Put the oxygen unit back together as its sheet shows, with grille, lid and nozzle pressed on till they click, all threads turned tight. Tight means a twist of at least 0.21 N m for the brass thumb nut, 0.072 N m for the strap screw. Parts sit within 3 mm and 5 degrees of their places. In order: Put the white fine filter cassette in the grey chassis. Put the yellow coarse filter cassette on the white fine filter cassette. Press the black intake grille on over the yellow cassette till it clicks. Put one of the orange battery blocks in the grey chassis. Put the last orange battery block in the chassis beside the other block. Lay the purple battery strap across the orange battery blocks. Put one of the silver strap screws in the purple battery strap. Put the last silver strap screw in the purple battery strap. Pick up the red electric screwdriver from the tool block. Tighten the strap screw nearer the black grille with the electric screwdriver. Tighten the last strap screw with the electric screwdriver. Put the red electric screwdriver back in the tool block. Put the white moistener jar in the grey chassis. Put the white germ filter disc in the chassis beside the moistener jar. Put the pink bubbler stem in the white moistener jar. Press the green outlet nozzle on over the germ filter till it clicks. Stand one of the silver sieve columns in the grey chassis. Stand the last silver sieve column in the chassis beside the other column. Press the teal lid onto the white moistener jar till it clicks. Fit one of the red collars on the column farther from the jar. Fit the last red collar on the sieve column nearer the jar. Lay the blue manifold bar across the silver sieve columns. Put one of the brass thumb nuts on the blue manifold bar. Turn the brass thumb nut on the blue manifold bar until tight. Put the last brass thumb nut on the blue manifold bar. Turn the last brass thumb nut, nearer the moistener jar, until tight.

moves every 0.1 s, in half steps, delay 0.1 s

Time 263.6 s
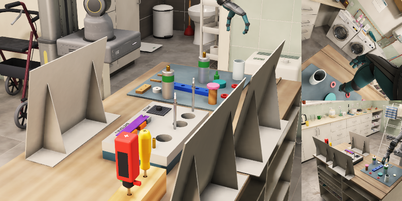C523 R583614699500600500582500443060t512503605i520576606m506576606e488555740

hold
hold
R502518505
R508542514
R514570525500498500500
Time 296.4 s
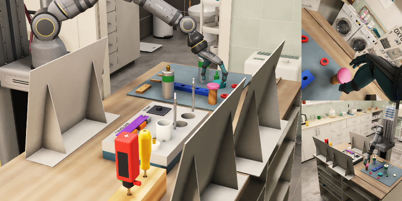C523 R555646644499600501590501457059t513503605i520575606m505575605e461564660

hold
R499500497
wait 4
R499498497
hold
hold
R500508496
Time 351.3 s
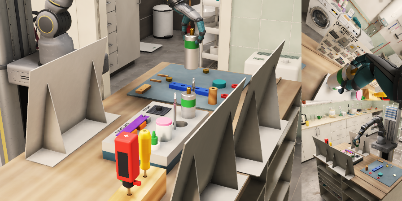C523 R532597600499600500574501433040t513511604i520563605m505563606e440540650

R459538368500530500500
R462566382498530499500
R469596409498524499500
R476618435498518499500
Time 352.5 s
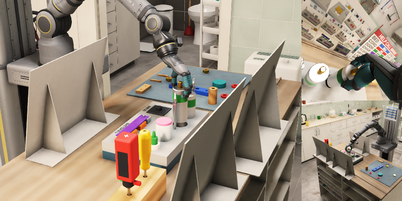C523 R523630573499600500556501417040t513511604i520563605m505563606e451552639

R500500500
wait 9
R499498502
hold
hold
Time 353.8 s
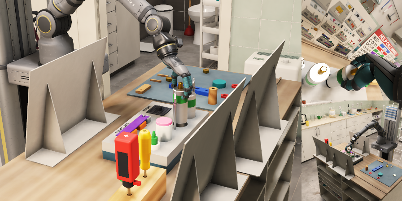C523 R523631573499600500556501417040t513511604i520563605m505563606e451552639

hold
R500504500
R501510498
R501514498
R501512498
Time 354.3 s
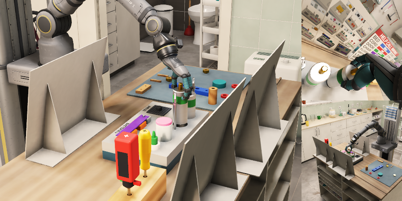C523 R523632573499600500556501417040t513511604i520563605m505563606e451552639

R498510499
R498508499
R498506499
hold
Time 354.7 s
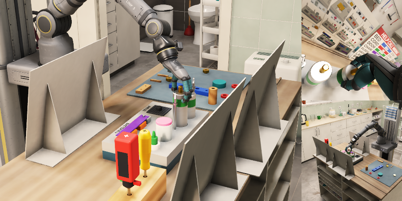C523 R523634573499600500556501417040t513511604i520563605m505563606e452553639

R500500500
Rm501491497
hold
hold
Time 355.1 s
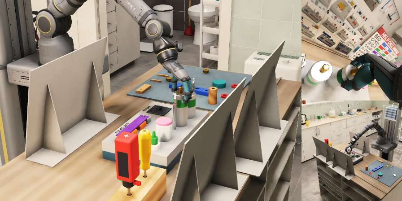C523 R523634573499600500556500417040t513511604i520563605m505563605e452553638

R500510500
R500522500
R498532499
R498534499
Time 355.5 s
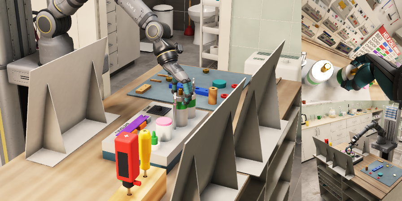C523 R523637573499600500556501417040t513511604i520563605m506563605e452554638

R498524499
hold
hold
hold
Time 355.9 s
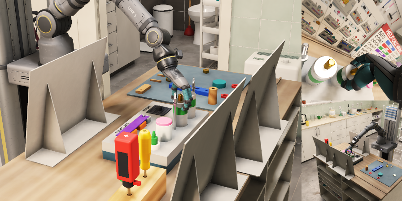C523 R523641573499600500556501417040t513511604i520563605m506563605e454556638

R500498500
hold
Rt500509499i499496499m500495498
Rt501500500i500499500m500499500
Rt500499500i500501500m500501500
Rt500499500i500502500m500502500
Rt500499500i500503500m500502500
R500500500t500498500i500503500m500503500
Rt500496500i500506500m500506500
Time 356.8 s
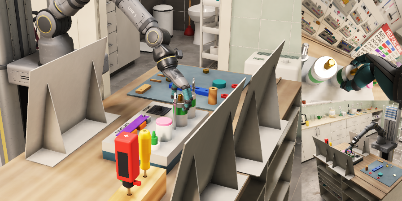C523 R523640573499600500556500417044t513509605i520566605m506566605e454556638

Rt500498500
Ri500503500
Rt500501500
R498488499
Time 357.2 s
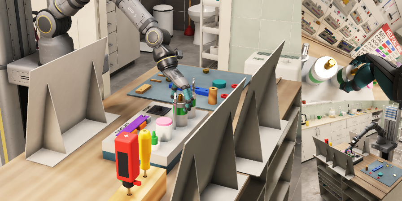C523 R523641573499600500556500417052t513506605i520571605m506571605e454556638

R498466499
R500442500t500495500i500506500m500506500
R501422503t500492500i500508500m500508500
R512426524500498500500
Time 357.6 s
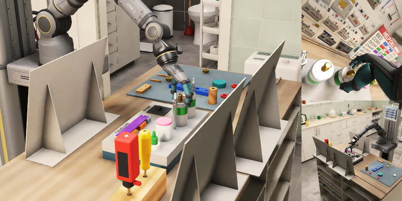C523 R523635573500600500556500417057t513505605i520574606m506574605e453554638

R529450563500494500500
R546482599500490500500
R555508620500486500500
R556522627500484500500
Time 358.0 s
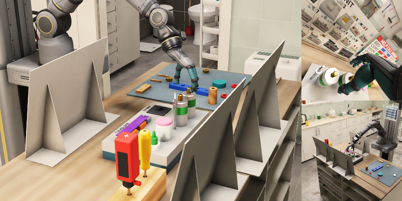C523 R528628583500600500559500419067t513499605i520579605m506579605e451550643

R556528629500482500500e517502545
R556532629500480500500e518506543
R555532630502478501500e520510544
R553534630502478501500e523514547
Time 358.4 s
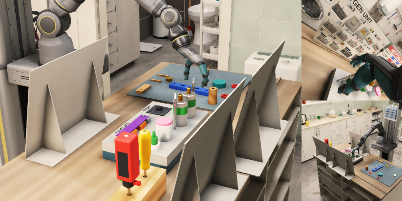C523 R537632604500600500567500426068t513499605i520579605m506579605e454550652

R552534632502476501500e523516547
R550534631501476498500e523520547
R550534631501474498500
R549534630501474498500
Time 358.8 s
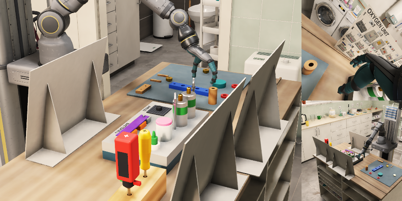C523 R545638626499600500576500435068t513499605i520579605m506579605e457552659

R549534630500472500500
R548534632500472500500
R546536631500470500500
R546536631500470500500
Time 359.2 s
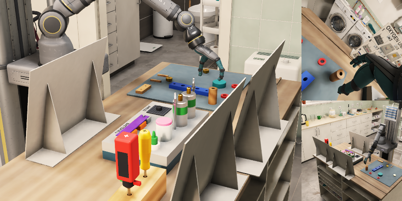C523 R553644647499600500585500448068t513499605i520579605m506579605e461557666

R546536631501468498500
R544536631503468499500
R542538630503468499500
R539540622501468498500
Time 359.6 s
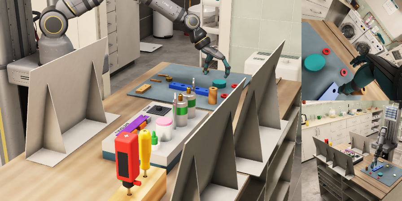C523 R561650669499600500593500464068t513499605i520579605m506579605e466565672

R534542607501470498500
R525540580501476498500
R515536551
R507530526500492500500
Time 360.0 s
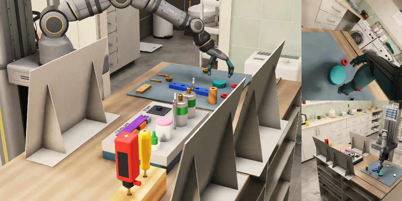C523 R566656686500600500598500479068t513499605i520579605m506579605e470575676

R502522511
R501514503
hold
hold
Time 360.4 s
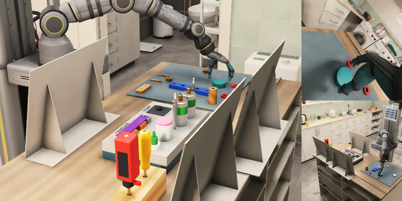C523 R567660688499600500598500481068t513499605i520579605m506579605e471580677

hold
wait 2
R498510495503500499500
R498520495
R498530495
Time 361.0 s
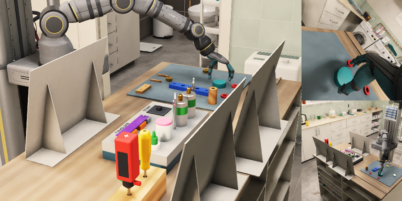C523 R567661688500600500598500481068t513499605i520579605m506579605e471580677

R500530496
R499522497
hold
hold
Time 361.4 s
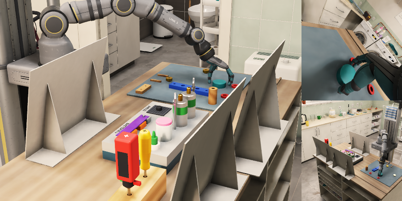C523 R567666687500600501598500481068t513499605i520579605m506579605e471583677

Rt500502500i500498500m499497500
Rt500505500i500496500m499495500
Ri500495500
Rt500505500i500496500m500495500
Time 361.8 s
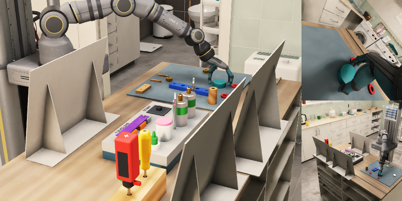C523 R567666688500600501598500481062t513502605i520576605m505576605e471583677

Rt500505500i500495500m500495500
Ri500495500m500495500
Rt500504500i500495500m500495500
Rt500499500i500495500m500495500
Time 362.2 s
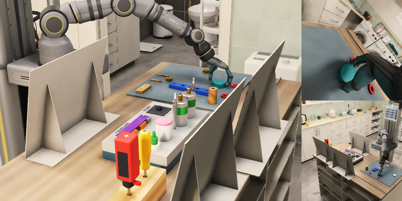C523 R567666688500600501598500481052t513506605i520571605m505571605e471583677

Rt500504500i499499500m500498500
Rt500513499i499496500m500496499
Rt501522497i499493499m500493498
Rt501522497i499491499m500491498
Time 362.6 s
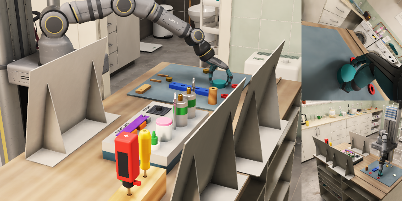C523 R567666688500600501598500481050t513507604i520570606m505569605e471583677

Rt501522497i499488499m500488498
hold
hold
R495476492
R486452482
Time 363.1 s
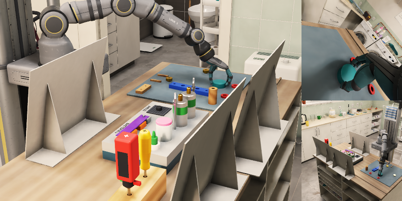C523 R567666687500600501598500481048t513508604i520569606m505569606e471583677

R466436455500502500500
R443434425500504500500
R429438402500506500500
R420442390500508500500
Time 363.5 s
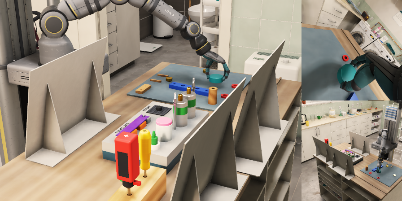C523 R561657680501600501598500480048t513508604i520569606m505569606e468572675

R418444385500508500500
R419448383499510502500
R420450379501510503500
R423450378501512503500
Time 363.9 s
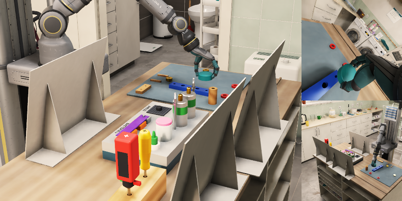C523 R549648662501600501597499475048t513508604i520569606m505569606e460556669

R425450377499512502500
R426450375499514502500
R428452376500514500500
R431452373500516500500
